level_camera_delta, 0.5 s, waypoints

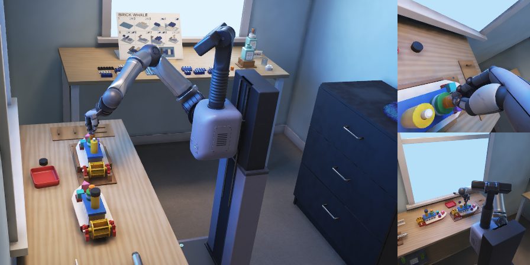R -321 914 1673, 0 100 0, -76 -1 65, 0, tips 13 36 104, 20 42 105, 5 41 105, -8 34 52. Base. Camera 1063, 5 46 89, 99 -11 0

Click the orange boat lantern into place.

R501517501500500500500t501507498i499496499m500496499r500500497 B500500500
